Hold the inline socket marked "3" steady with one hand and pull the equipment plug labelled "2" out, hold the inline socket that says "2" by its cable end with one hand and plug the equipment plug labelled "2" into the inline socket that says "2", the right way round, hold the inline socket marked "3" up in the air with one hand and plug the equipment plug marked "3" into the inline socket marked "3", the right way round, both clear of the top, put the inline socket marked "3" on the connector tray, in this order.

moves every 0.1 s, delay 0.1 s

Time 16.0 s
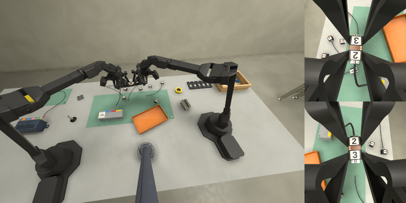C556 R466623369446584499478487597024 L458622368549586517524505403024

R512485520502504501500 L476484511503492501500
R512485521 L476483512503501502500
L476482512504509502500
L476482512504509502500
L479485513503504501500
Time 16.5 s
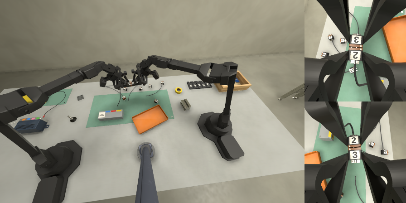C556 R466623369445584498478488597024 L457622367549586517525505403024

L481488512503493501500
L481489511503485501500
L481490511503484501500
L480489509503489501500
L481487508504501501500
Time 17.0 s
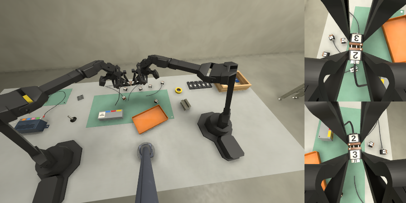C556 R466623370446584499479487597024 L456621368548586518528505404024

L492481504504511499500
L497480501504513499500
L499481502503508498500
L500486502502499498500
L501490502502494498500
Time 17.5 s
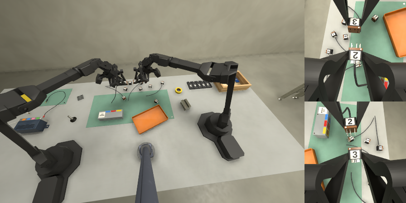C556 R469623374447585501481486597024 L451621370547587516521507402024

L501490502502493498500
hold
hold
hold
hold
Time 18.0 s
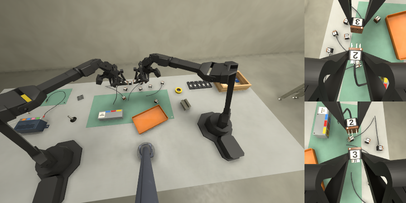C556 R469623374447585501481486597024 L451621371546587518527506404024

R506480501503499502500 L499481497502501495500
R510475502506496503500 L498475494500502492500
R511473500512487502500 L495473492498504488500
R510472497519477502500 L492472491496504484500
R505484492526465499500 L491470490495505479500
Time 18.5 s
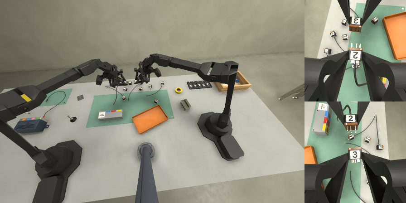C556 R470624375448586502476484596024 L451621370550585515525502403024

R500499488531455496500 L490468489495505474500
R496503486535448494500 L490465489495504469500
R494502486536445494500 L489463489496503465500
R493502486536444493500 L488461490497500463500
R493503486535443492500 L486460490499498461500
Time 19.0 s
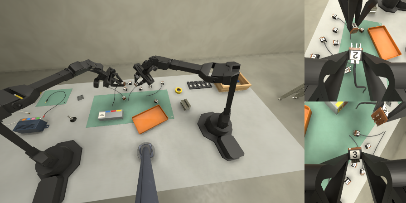C556 R471626371453588506426457552024 L448618366575566501515484402024

R493505487535443491500 L485459491501495460500
R493507487535442490500 L484458493503492460500
R492508488534442489500 L483459496504488461500
R492509487533442488500 L481461497506484462500
R493510488532442487500 L479461496509478462500
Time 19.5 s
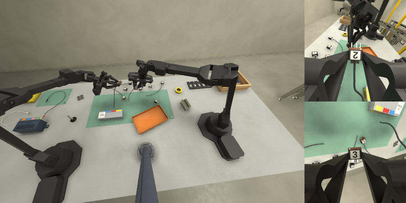C556 R469629367458590513414465463024 L444610364597523504510475404024

R493509488532442487500 L477461494512472462500
R493508489531442487500 L474462494513468466500
R492509488531441486500 L473465494513467471500
R492509488530441485500 L476470494511472479500
R492510488530441484500 L481475494510478486500
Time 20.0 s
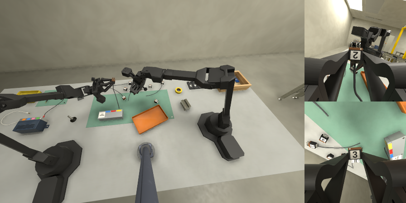C556 R466634362463591520470508405024 L435603363589477538533477408024

R492510488530441484500 L488479494
R492509489529442483500 L493481494505493495500
R492509488529441482500
R492508488529442481500 L498483495
R492508488529441481500
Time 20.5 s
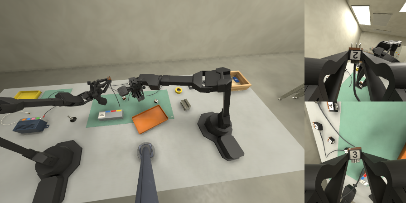C556 R464639358466590527552542426024 L431600363577466553548477415024

R492508488528442481500
R492509488528442480500
R491510488528442479500
R492511488527444478500
R492512488526447479500
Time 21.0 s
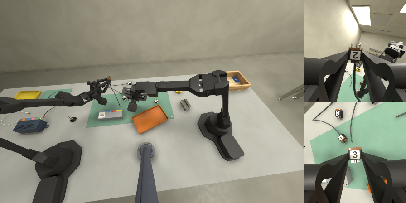C556 R461643354467588534594533506024 L431600363577465553548477415024

R493516489522455482500
R494522491518464486500
R495527493512477491500
R497529496506487495500
R498527498
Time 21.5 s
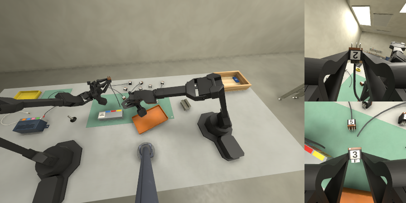C556 R459651350467586539577501564024 L431600363577465553548477415024

R499522499501497500500
R499516499
R498509499
R498504499
R498500499501499501519
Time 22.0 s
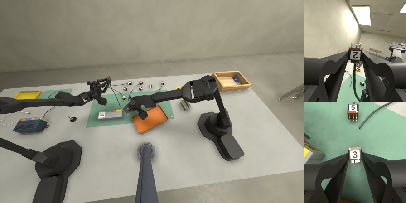C556 R459661350467586539574498568024 L431600363577465553548477415024

hold
hold
hold
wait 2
R495477501500500503500
R493458502501500505500
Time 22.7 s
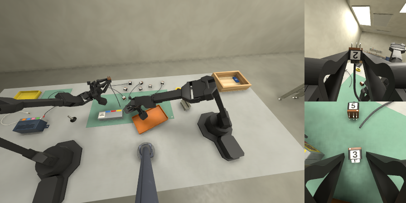C556 R459661350467586539573497568043 L431600363577465553548477415024

R500446504500499504500
R509438507500497504500
R525437508499494504500
R542447509498491502495
R559459509497488501500
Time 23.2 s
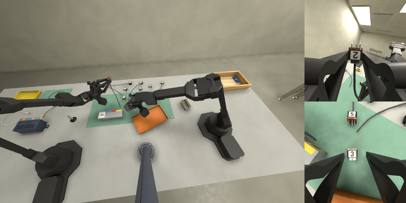C556 R462653351468587537571496570043 L431600363577465553548477415024

R570468509497487501500
R577477511497488502500
R580485512498489502500
R576493514498491503500
R569498514499494503500
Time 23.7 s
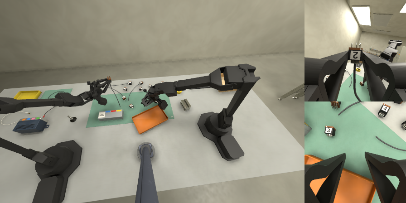C556 R489649354467590527557496582038 L431600363577465553548477415024

R553499511500496503500
R538497508
R521493505
hold
R502488502
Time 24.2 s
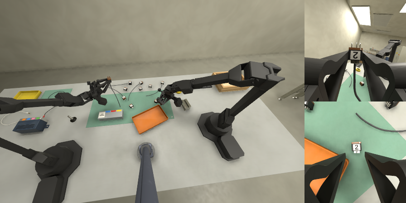C556 R510653357466591523551498586038 L431600363577465553548477415024

hold
R498488502
R495495504501500503500
R492504505500500502500
R493515504500500501500
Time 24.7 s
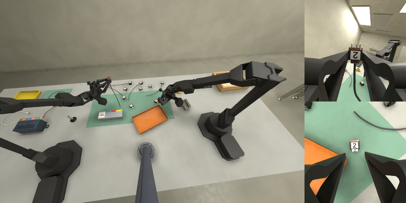C556 R511653357466591523551498586038 L431600363577465553548477415024

R496524503500500499500
R497522503500500500500
R499517501
R500511500
R501506500
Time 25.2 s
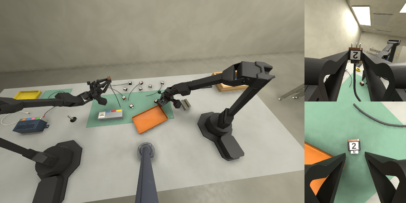C556 R509660358466591522551498586038 L431600363577465553548477415024

R502505500500500499482
hold
hold
hold
hold
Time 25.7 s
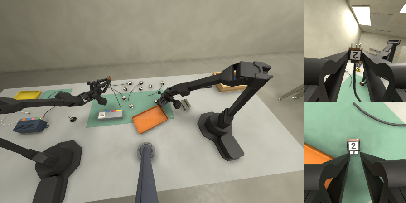C556 R509661358466591522551498586020 L431600363577465553548477415024

hold
R498500501
R493497503500500501500
R490496504
hold
R492494504
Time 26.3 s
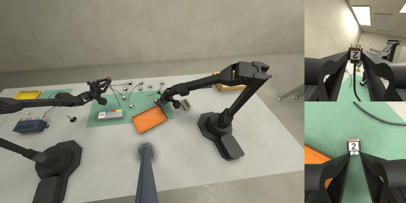C556 R509662359466592522551498586020 L431600363577465553548477415024

hold
hold
R497498502
R499501501500500501500
hold
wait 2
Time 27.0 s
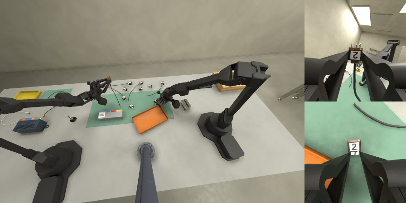C556 R508662359466591522551499586020 L431600363577465553548477415024

hold
R500501501500500500480
hold
R500500501
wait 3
R496483503501500502500 L503490500
R492466505501501504500 L507495503503501499500
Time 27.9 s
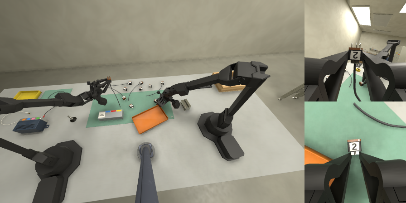C556 R508662359466592522551499586015 L431600363577465553548477415024

R490451506499506507500 L510497504503502499500
R486437507496513512500 L510498505503502499500
R483429507490524517500 L509496503503502499500
R479426507483534520500 L509494502504503499500
R475424507476543524500 L511493503505503498500
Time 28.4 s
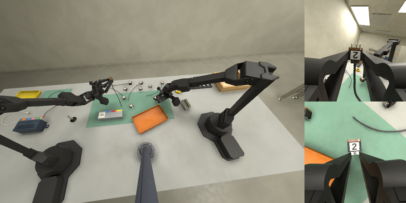C556 R506651359464591520560506580015 L433601364578465552547478414024

R472424507471547526500 L514492503506504498500
R472424507466549527500 L517492504506504498500
R473424507463548527500 L519492504507505498500
R472427507459547525500 L520492503507505497500
R470430507457545524500 L521492503507505497500
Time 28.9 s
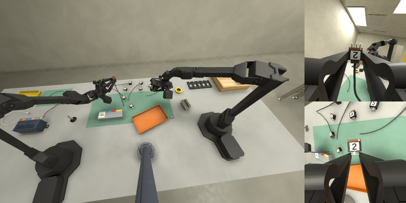C556 R497631361450586510586548518015 L438601365580462547543481412024

R470428506454542523500 L522492504507505497500
R470426507451540522500 L523492505507505497500
R469426507448536520500 L524492504508505497500
R469427507446533519500 L524491503508505496500
R467428505447527518500 L524491503509505496500
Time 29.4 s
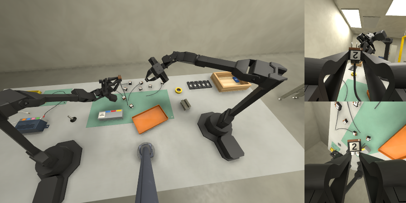C556 R486606363429570496556553436015 L446600366581457539536486408024

R465431503450522516500 L524491503509505496500
R464440499460515513500 L529487505510506495500
R465450496470509510500 L535480505511506494500
R469463495483505507500 L534466503511506494500
R475474494 L528454500510504494500
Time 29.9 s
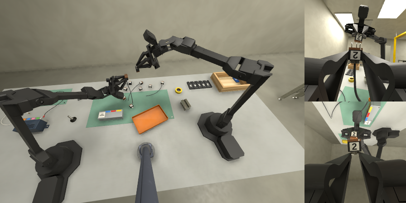C556 R474584364414548482524506403015 L456599368582450529529493405024

R483482496498501503500 L519455500507503495500
L511463500
L505470499
hold
hold
